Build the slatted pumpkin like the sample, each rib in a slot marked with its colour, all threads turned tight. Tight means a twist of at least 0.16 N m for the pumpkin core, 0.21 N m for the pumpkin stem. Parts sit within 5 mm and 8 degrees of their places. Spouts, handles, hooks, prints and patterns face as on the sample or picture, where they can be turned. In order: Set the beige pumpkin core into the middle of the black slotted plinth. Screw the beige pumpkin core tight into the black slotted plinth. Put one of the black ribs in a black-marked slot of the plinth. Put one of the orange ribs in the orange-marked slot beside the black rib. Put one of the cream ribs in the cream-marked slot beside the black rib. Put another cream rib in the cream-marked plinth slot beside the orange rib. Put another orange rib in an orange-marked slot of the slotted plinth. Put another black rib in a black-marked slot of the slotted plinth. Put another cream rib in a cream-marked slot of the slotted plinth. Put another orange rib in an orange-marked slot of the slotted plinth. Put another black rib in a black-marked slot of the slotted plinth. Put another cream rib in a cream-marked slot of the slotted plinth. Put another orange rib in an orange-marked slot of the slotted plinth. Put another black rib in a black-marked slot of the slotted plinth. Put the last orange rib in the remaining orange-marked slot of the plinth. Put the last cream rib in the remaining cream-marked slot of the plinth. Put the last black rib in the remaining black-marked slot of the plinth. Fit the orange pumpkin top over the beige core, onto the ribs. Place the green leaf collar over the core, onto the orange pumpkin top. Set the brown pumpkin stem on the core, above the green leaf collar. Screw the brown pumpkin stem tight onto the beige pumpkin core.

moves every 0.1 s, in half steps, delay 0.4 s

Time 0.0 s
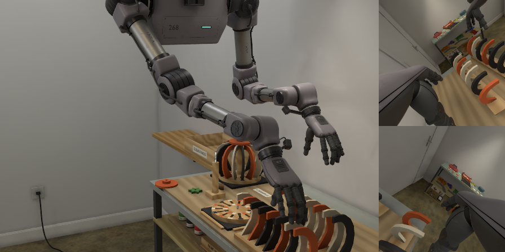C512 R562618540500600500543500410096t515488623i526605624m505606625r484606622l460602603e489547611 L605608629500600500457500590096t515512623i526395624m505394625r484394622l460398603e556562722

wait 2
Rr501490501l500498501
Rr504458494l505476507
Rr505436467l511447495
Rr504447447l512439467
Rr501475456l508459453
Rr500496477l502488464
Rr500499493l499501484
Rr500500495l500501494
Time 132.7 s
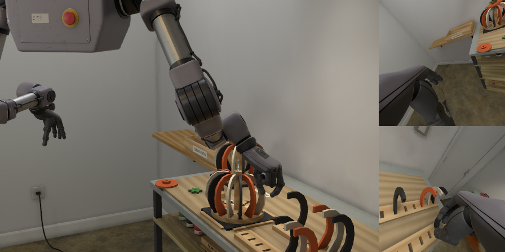C512 R558622580503600499584497446018t515530624i522563625m505563625r489540566l473538559e504545525 L368608694500600500471500404096t515512623i526395624m505394625r484394622l460398603e342562592

R515524467500534502500
R510530481500524500500
R503534492498512500500
R500532498
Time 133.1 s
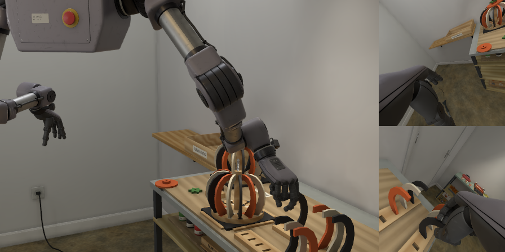C512 R566625564502600499559498419018t515530624i522563625m505563625r489540566l473538559e516536523 L368608694500600500471500404096t515512623i526395624m505394625r484394622l460398603e342562592

R500518502500500500500
hold
hold
hold
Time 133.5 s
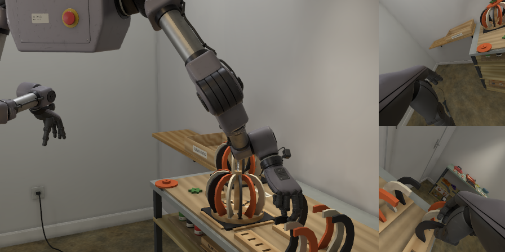C512 R567632560501600498546498411018t515530624i522563625m505563625r489540566l473538559e516539526 L368608694500600500471500404096t515512623i526395624m505394625r484394622l460398603e342562592

R500498498t500503500i500497500m500498500
R502498496t500505500i500495500m500496500
Rm500496500
Rt500504500i500495500m500496500
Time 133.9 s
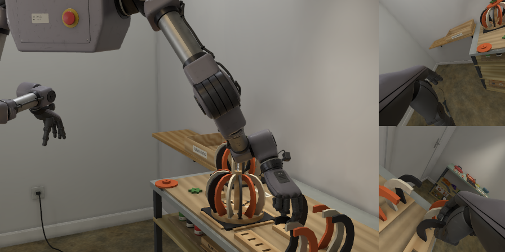C512 R568633561501600499546498411018t515530624i522563625m505563625r489540566l473538559e515541528 L368608694500600500471500404096t515512623i526395624m505394625r484394622l460398603e342562592

Rt500504500i500495500m500496500
R500498500t500504500i500495500m500496500
R500482500t500501500i500496500m500495500
R498466502t500502499i500498499m500499500
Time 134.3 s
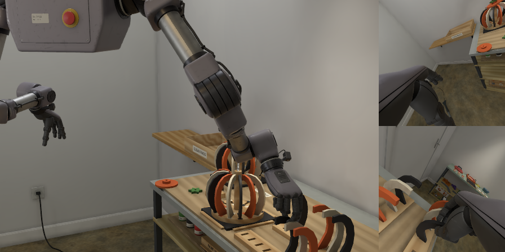C512 R568633560501600499546498411010t515535624i522559625m505560625r489540566l473538559e515540527 L368608694500600500471500404096t515512623i526395624m505394625r484394622l460398603e342562592

R493460509500492500500t502515495i499492497m500495497r500500499l500500499
R488466521500484500500t504529488i499486494m500490494r500500497l500500497
R485470533500476500500t505537481i499482492m500484491
R488468547498470500500t505535482i498481491r500500497
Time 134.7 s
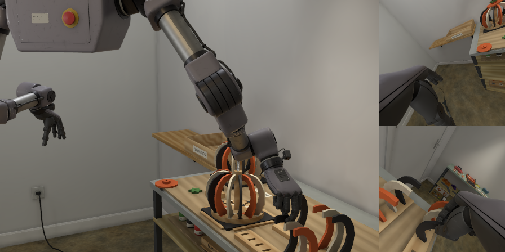C512 R568631560501600498546498411006t515535625i521556626m505556626r489540566l473538559e516539527 L368608694500600500471500404096t515512623i526395624m505394625r484394622l460398603e342562592

R490462571498458500500i498480491m500484491r500500497l500500498
R494460596500448500500l500500498
R502462606500444498500r500500497l500500498
R509468611500446498500r500501497l500500498
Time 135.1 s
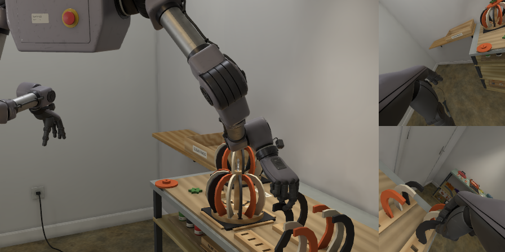C512 R566623565502600498557498418002t514539624i521555626m505556625r489540563l473538557e518535523 L368608694500600500471500404096t515512623i526395624m505394625r484394622l460398603e342562592

R515476614500450498500
R519482618500452498500r500501497l500501498
R519488614500454498500
R519492616500456498500
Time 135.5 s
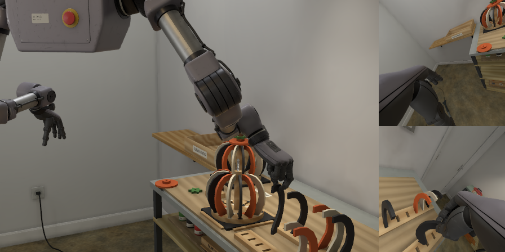C512 R565615584503600498582497443002t514539624i521555626m505556625r489540560l473538555e515539526 L368608694500600500471500404096t515512623i526395624m505394625r484394622l460398603e342562592

R519498614502458498500r500501499l500501499
R515502616502458498500
R511504615502458498500
R503508617502458498500r500501500l500501499
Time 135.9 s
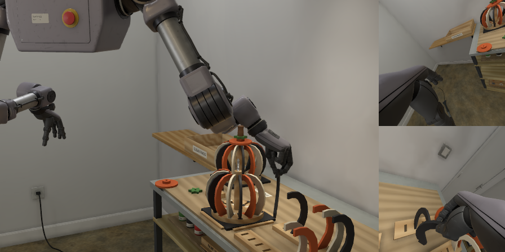C512 R569612608504600499596496473002t514539624i521555626m505556625r488542557l473539553e512549538 L368608694500600500471500404096t515512623i526395624m505394625r484394622l460398603e342562592

R493512614502460498500
R479516613502460498500
R459518607502460498500
R442520594502462500500
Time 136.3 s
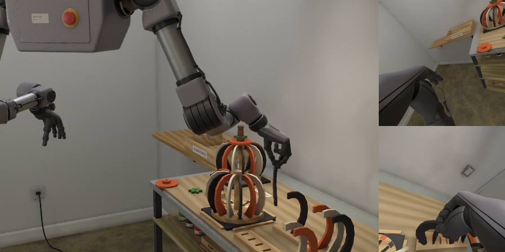C512 R571612632505600501600495503002t514539624i521555626m505556625r488543556l472539552e508557555 L368608694500600500471500404096t515512623i526395624m505394625r484394622l460398603e342562592

R422524578502462500500
R409522561502466498500
R396522542502470500500
R393520530502474500500
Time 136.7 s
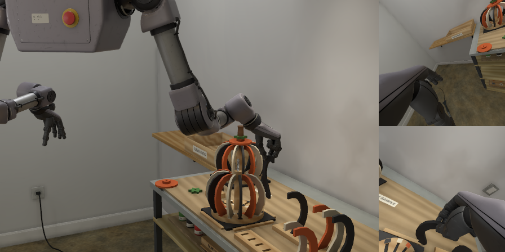C512 R566615654506600503595493531002t514539624i521555626m505556625r488543556l472540551e502562571 L368608694500600500471500404096t515512623i526395624m505394625r484394622l460398603e342562592

R404518516502478500500
R421516508502482500500
R444518502500484500500
R458520499500486500500
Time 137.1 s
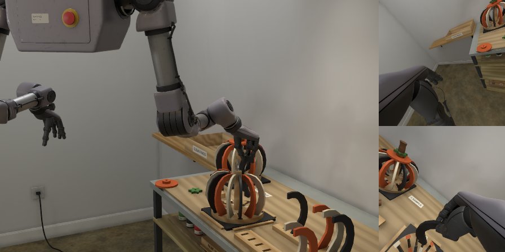C512 R547619666505600505585493552002t514539624i521555626m505556625r488543556l472540551e489566578 L368608694500600500471500404096t515512623i526395624m505394625r484394622l460398603e342562592

R478518498
R492514497
hold
hold
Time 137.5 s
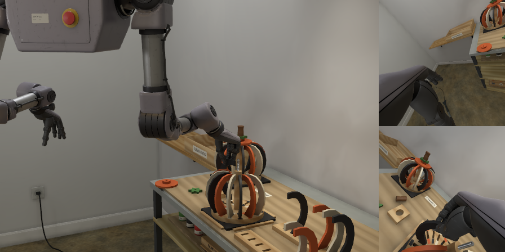C512 R532623668505600506578492562002t514539624i521555626m505556625r488543556l472540551e476567577 L368608694500600500471500404096t515512623i526395624m505394625r484394622l460398603e342562592

hold
R500500502
R500500502500506502500
R500500502500512504500
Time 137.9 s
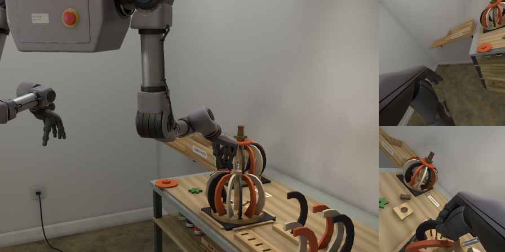C512 R530625667505600506576492564002t514539624i521555626m505556625r488543556l472540551e474567576 L368608694500600500471500404096t515512623i526395624m505394625r484394622l460398603e342562592

Rt507534483i498479490
R500502500
R500506500
R500510500
R500510500
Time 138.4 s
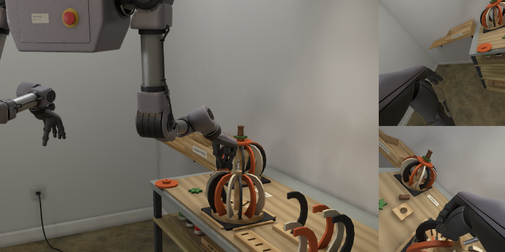C512 R530625668504600506580493560002t514539624i521555626m505556625r488543556l472540551e474567577 L368608694500600500471500404096t515512623i526395624m505394625r484394622l460398603e342562592

R500510500
R502510500
R500510500
R500510500
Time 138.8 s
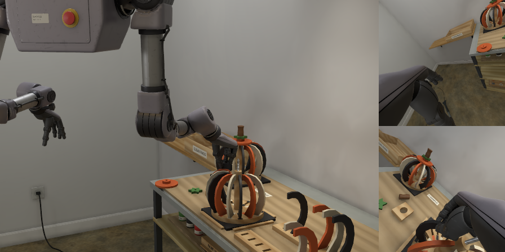C512 R530627668504600506580494560002t515539624i521555626m505555625r488543556l472540551e474567578 L368608694500600500471500404096t515512623i526395624m505394625r484394622l460398603e342562592

R500508500t504526488i499484493m500488494
R500506500t501509497i500494498m500496498
R500504500t500499500i500501500m500501500
R500502502
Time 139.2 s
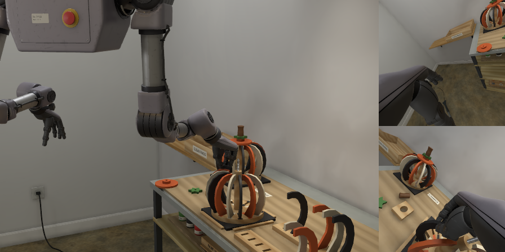C512 R530629668504600506580494560002t515539624i521555626m505555625r488543556l472540551e475567578 L368608694500600500471500404096t515512623i526395624m505394625r484394622l460398603e342562592

R502500502i500501500m500501500
Rt500500499i500501500
R502500500t500498500i500503500m500503500
Rt500495499i501505499m500505499r500499503l500499502
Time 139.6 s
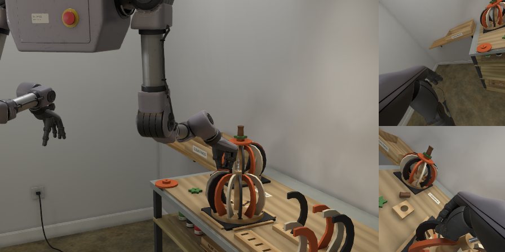C512 R530630668504600506580494560005t515537624i521557626m505557625r488543556l472540551e475567578 L368608694500600500471500404096t515512623i526395624m505394625r484394622l460398603e342562592

Rt500496500i500504499m500505500r500498506l501498505
Rm500502500r500497507l501497506
Ri500500501r500498506l500499505
R500496500i500499500m500499500r500499504l500500504
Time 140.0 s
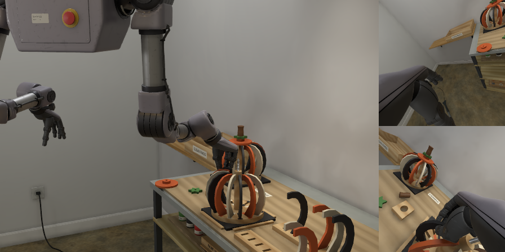C512 R530630668504600506580494560009t515535624i521559626m505559625r488543556l472540551e475567578 L368608694500600500471500404096t515512623i526395624m505394625r484394622l460398603e342562592

R500482500500502500500t500501500r500500503
R498466496500506500500t500499500i500502499m500502500
R495458486500514500500
R490458469500520500500i500502500
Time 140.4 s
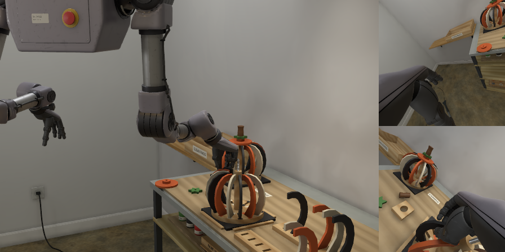C512 R530630668504600506580494560015t515532624i522562626m505562625r489540564l473538557e475567578 L368608694500600500471500404096t515512623i526395624m505394625r484394622l460398603e342562592

R488456449500522500500
R489454431498520502500
R499456412498524502500
R512464399498530500500
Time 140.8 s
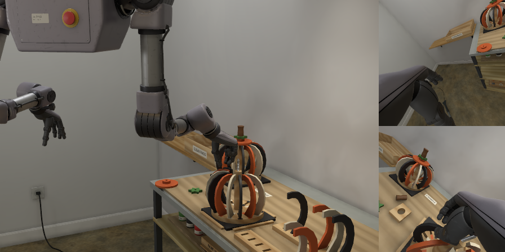C512 R530623666504600506584493554017t514531624i522563625m505563625r489540566l473538559e473567577 L368608694500600500471500404096t515512623i526395624m505394625r484394622l460398603e342562592

R525474392498536500500
R535486392498538500500
R543496393498542502500
R547504393498544502500
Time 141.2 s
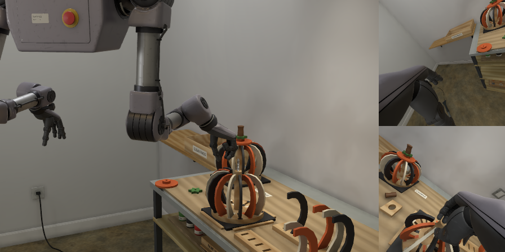C512 R529614651504600505592494540018t514531624i522563625m505564625r489540566l473538559e469566567 L368608694500600500471500404096t515512623i526395624m505394625r484394622l460398603e342562592

R549508394498544500500
R551512394498544500500
R551514394498544502500
R550514398498544502500
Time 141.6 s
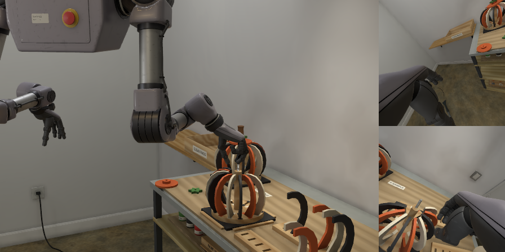C512 R536611629504600503599495513018t514531624i522563625m505564625r489540566l473538559e474564551 L368608694500600500471500404096t515512623i526395624m505394625r484394622l460398603e342562592

R550516396498546500500
R551518394498546500500
R550518396500546502500
R550518398500544502500
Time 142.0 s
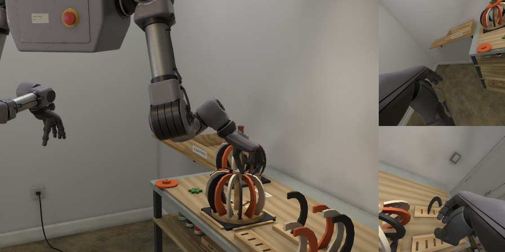C512 R546614607504600501598496482018t514531624i522563625m505564625r489540566l473538559e487557537 L368608694500600500471500404096t515512623i526395624m505394625r484394622l460398603e342562592

R548520398500544502500
R546522397498546502500
R546522401500544500500
R544522405500544500500
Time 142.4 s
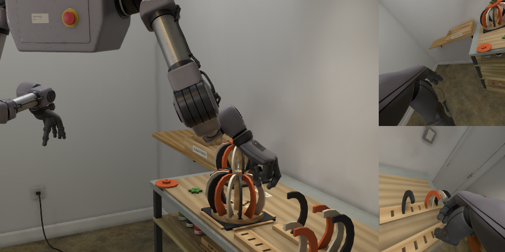C512 R556617586503600500588497452018t514531624i522563625m505564625r489540566l473538559e503546526 L368608694500600500471500404096t515512623i526395624m505394625r484394622l460398603e342562592

R537522417500538502500
R527520436500532502500
R520526453500528502500
R515532465500526500500
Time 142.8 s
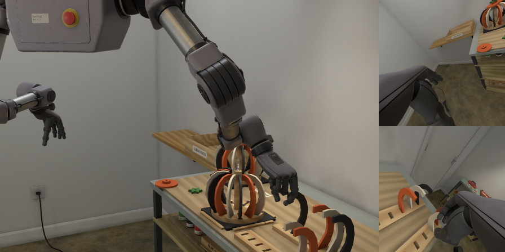C512 R566622565502600499568498427018t514531624i522563625m505564625r489540566l473538559e517533521 L368608694500600500471500404096t515512623i526395624m505394625r484394622l460398603e342562592

R507536483500516500500
R503534492
R500524500
hold
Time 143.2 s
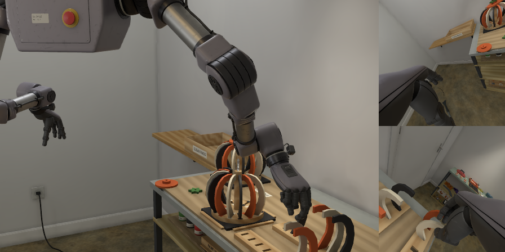C512 R571627553501600499550499413018t514531624i522563625m505564625r489540566l473538559e523528521 L368608694500600500471500404096t515512623i526395624m505394625r484394622l460398603e342562592

hold
hold
hold
R498500498
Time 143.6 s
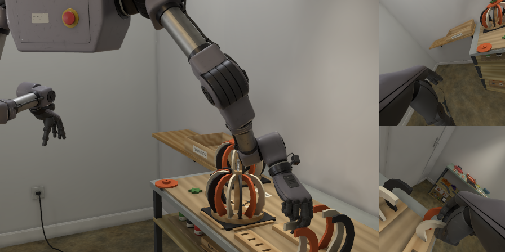C512 R572633551501600499546499411018t514531624i522563625m505564625r489540566l473538559e519534524 L368608694500600500471500404096t515512623i526395624m505394625r484394622l460398603e342562592

R498498496t501504500i500497500m500496500
Ri500496500
Rm500496500
Rt500503500i500496500m500495500
R500498500t500503500i500496500
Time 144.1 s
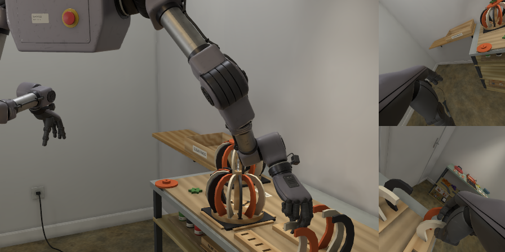C512 R572633551501600499546498411018t514531624i522563625m505564625r489540566l473538559e519535524 L368608694500600500471500404096t515512623i526395624m505394625r484394622l460398603e342562592

R500482500t500503500i500496500m500495500
R500466502t500504500i500495500m500495500
R495464510498498500500t500499500i500499500m500499500
R488474521498496500500t501513496i500494498m500495497r500500499l500500499
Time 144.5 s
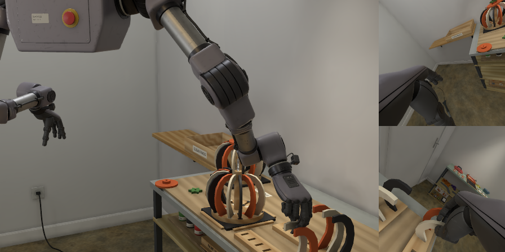C512 R572633551501600499546498411010t515535624i522559625m505559625r489540566l473538559e519534523 L368608694500600500471500404096t515512623i526395624m505394625r484394622l460398603e342562592

R481482535500494500500t503527488i499488494m500489493r500500497l500500497
R481480543500490500500t505536482i499483492m500485491
R477478558500486500500t505533482r500500497
R474472578500482500500t505533483i499482492m500484491r500500497l500500498
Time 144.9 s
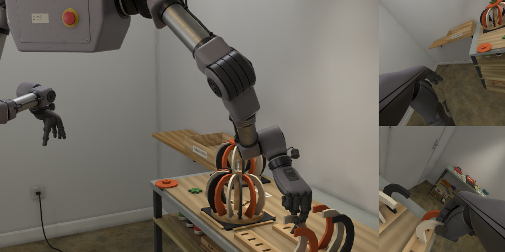C512 R572627551501600498546498411006t515535625i521556626m505555626r489540566l473538559e523529522 L368608694500600500471500404096t515512623i526395624m505394625r484394622l460398603e342562592

R474470596500480500500l500500498
R479468607498476498500r500500497l500500498
R489472611498474498500r500501497l500501498
R497474612500472498500
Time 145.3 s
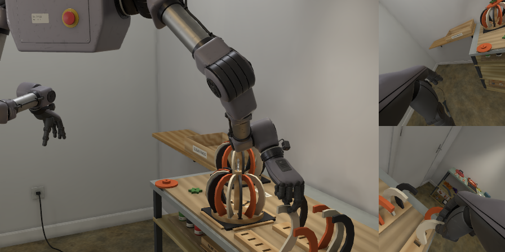C512 R568623560501600498552498415002t515539624i521556625m505555625r489540563l473538556e522530522 L368608694500600500471500404096t515512623i526395624m505394625r484394622l460398603e342562592

R507476613500470498500r500501497l500501498
R513480611500470498500
R519484614500470500500
R523486612500470498500r500501499l500501498
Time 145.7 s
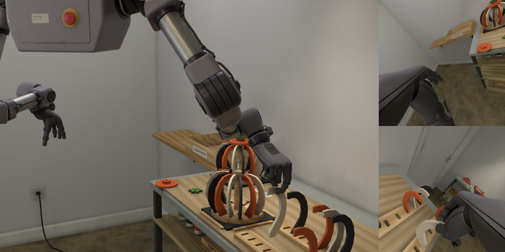C512 R563617581503600497566496425002t515539624i521556625m505555625r489541559l473538554e514543530 L368608694500600500471500404096t515512623i526395624m505394625r484394622l460398603e342562592

R527490615500468498500
R527496611500468498500
R527500613500466498500
R521506614500466498500
